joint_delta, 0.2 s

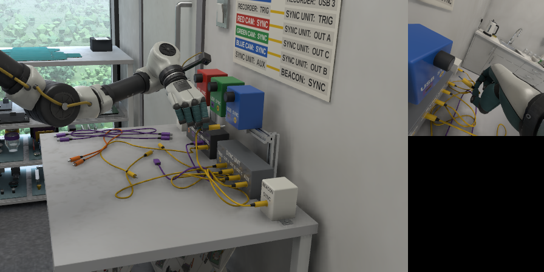R joints 44 5 57 -52 -108 108, 531 -421 144, 7 -34 -94, -50 -82 26, 0, tips 18 37 106, 19 50 108, 6 45 63, -10 43 56, -22 41 51. Torso joints 359. Base. Camera -299 -1112 494, 73 61 -31, 65 -76 3

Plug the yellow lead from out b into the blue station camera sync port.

R553501404503506547500t502513492i503487490m500500500r499500500l501499501 B500500500
